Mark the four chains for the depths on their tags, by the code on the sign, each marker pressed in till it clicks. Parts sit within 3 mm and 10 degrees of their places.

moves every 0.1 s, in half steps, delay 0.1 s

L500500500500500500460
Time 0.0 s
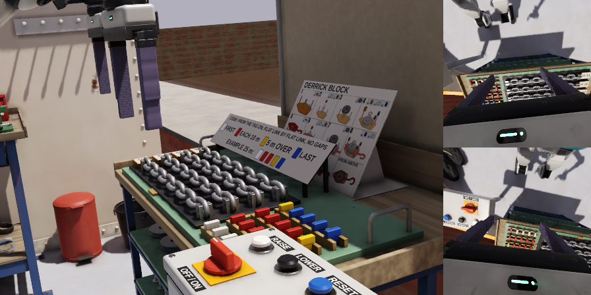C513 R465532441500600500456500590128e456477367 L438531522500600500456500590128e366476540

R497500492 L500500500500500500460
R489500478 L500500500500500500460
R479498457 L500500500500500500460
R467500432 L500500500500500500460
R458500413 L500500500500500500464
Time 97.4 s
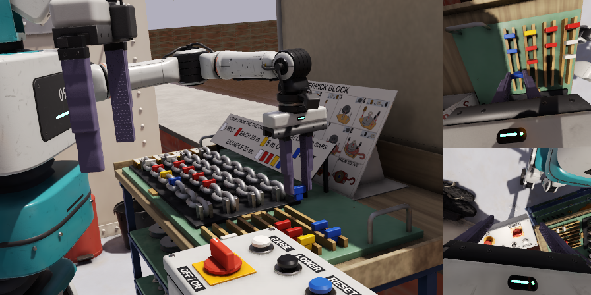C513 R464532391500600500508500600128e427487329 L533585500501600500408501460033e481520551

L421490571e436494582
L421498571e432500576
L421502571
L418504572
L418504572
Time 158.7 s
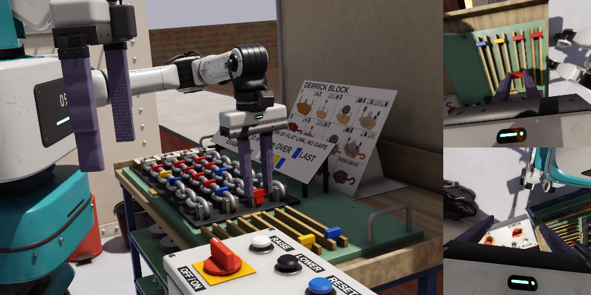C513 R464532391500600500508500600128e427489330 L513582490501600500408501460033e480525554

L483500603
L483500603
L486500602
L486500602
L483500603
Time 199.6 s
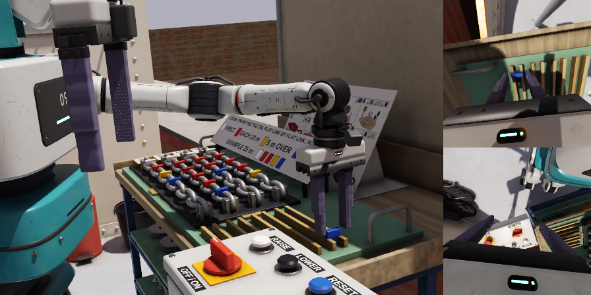C513 R464532391500600500508500600128e427489330 L548600474500600500408500460048e490537522

hold
hold
L498500499500500500460
L498500499500500500460
L500500500500500500460
L500500500500500500463
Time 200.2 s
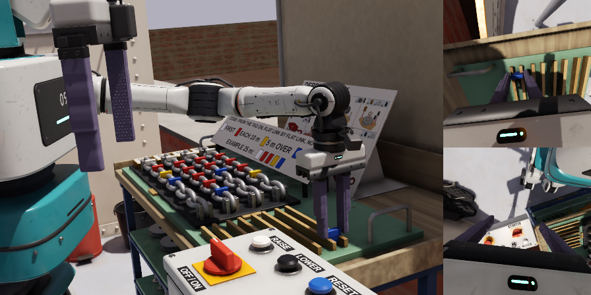C513 R464532391500600500508500600128e427489330 L548602474500600500408500460033e489538522

L500498500
L500486500
L499470502
L500446504
L496428514
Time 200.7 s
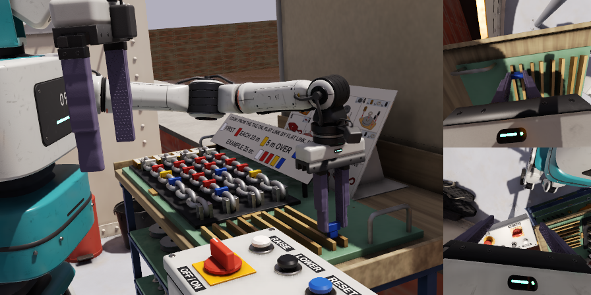C513 R464532391500600500508500600128e427489330 L547597474500600500408500460033e490537522

L488430540
L478446569
L472468588499500502500
L469488595
L468498597
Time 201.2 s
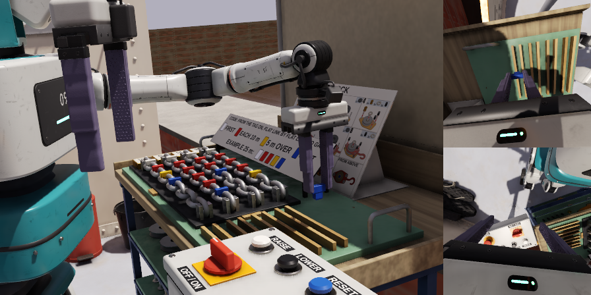C513 R464532391500600500508500600128e427489330 L543583491501600500408501460033e487531536

L469500595
L469500595
L468502597
L470500598
L470500598
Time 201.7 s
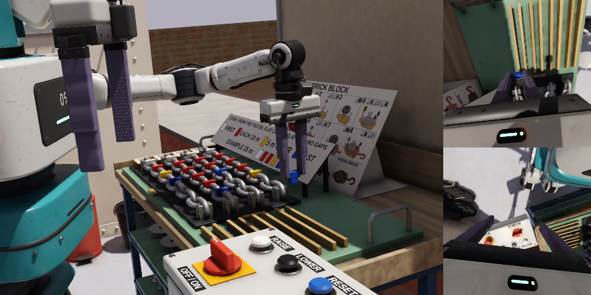C513 R464532391500600500508500600128e427489330 L534583518500600500408500460033e476532559

L468502597
L470504594
L473506586
L478512575
L484514554
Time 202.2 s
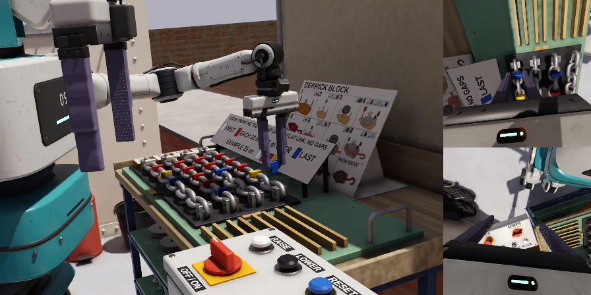C513 R464532391500600500508500600128e427489330 L526584543500600500408500460033e462532575

L489514532
L494514515
L500510506
L501506503
L500502500
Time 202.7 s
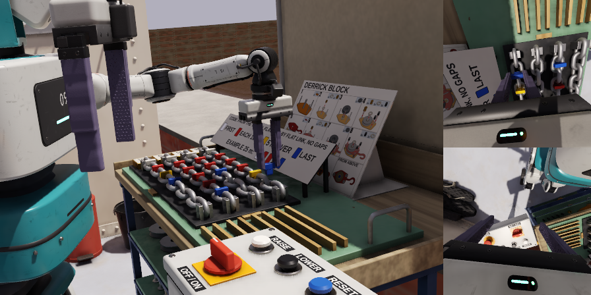C513 R464532391500600500508500600128e427489330 L525587550500600500408500460033e456533579

hold
hold
L501512498
L502528496
L501536498
L500534500
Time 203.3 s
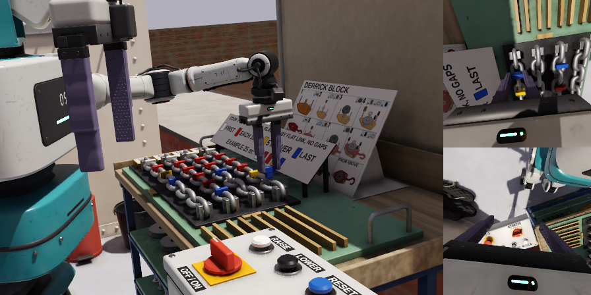C513 R464532391500600500508500600128e427489330 L525590550500600500408500460033e456534578

L500536500
L500538500
L500532500
L499536502
L499520502
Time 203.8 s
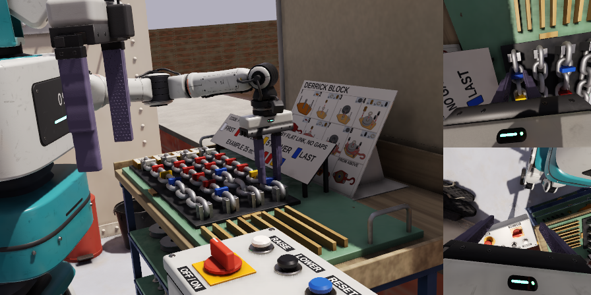C513 R463532391500600500508500600128e427489330 L525596549501600500408501460033e456536578

L499500502
L499496502
hold
hold
hold
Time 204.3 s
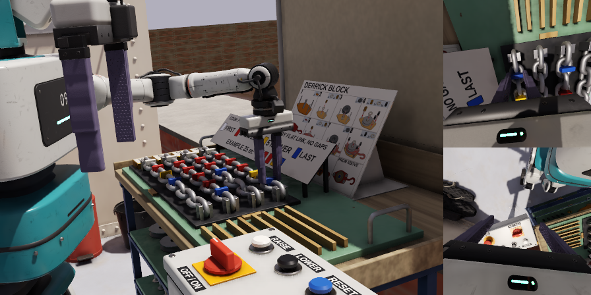C513 R464532391500600500508500600128e427489330 L525596549500600500408500460033e456536579

L500500500500500500500
hold
hold
hold
L500500500500500500515
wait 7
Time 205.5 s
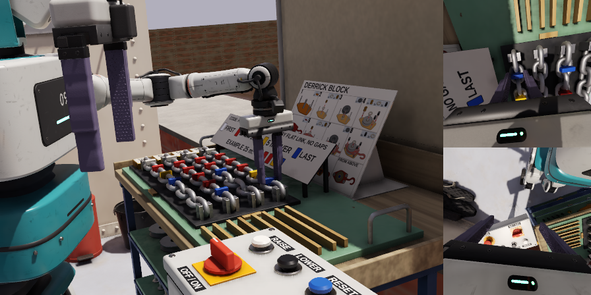C513 R464532391500600500508500600128e427489330 L525596549500600500408500460047e456535579

hold
L500488500
L500470500500500500540
L496444498500500500540
L492424494500500500540
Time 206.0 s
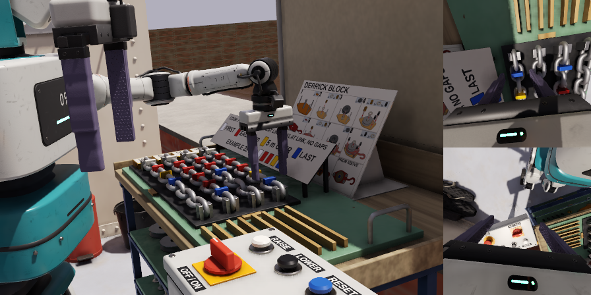C513 R464532391500600500508500600128e427489330 L524592549500600500408500460080e456535579

L472420480500500500540
L453424463
L439442455
L434460451
L447478461
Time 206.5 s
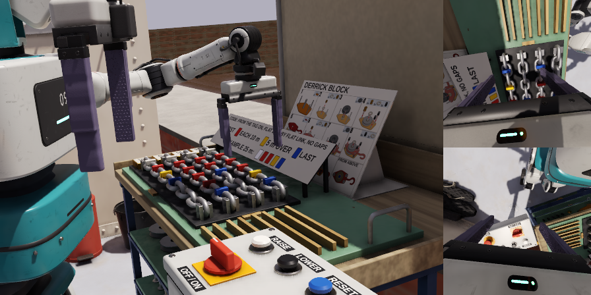C513 R464532391500600500508500600128e427489330 L513573541501600500408501460128e454529580

L466486473
L482494486
hold
L498502499
L500502500499500502500
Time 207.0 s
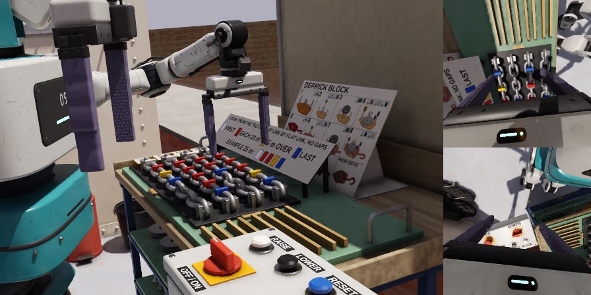C513 R464532391500600500508500600128e427489330 L507570536501600500408501460128e452529581

L500500500
hold
hold
hold
hold
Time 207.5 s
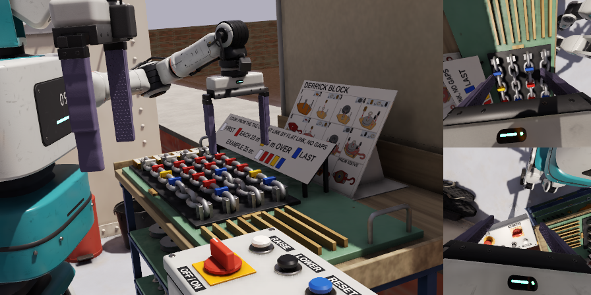C513 R464532391500600500508500600128e427489330 L506570536500600500408500460128e452529581

hold
hold
hold
hold
hold
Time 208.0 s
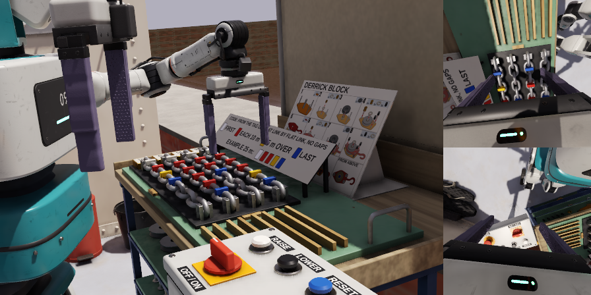C513 R464532391500600500508500600128e427489330 L506570536500600500408500460128e452529581

done
